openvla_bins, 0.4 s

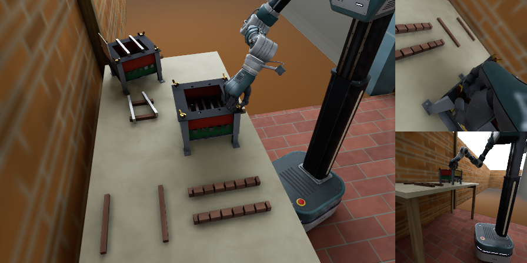R 139 -78 994, 2 74 67, -83 39 -41, 4, tips 18 32 106, 18 58 107, 6 43 68, -10 41 61, -21 40 55. Base. Camera 1594, -4 -73 -68

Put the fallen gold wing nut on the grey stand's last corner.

128 128 128 128 149 147 6 128 128 128 128 128 128 128 128 128 128 128 128 128 128 128 128 128 128
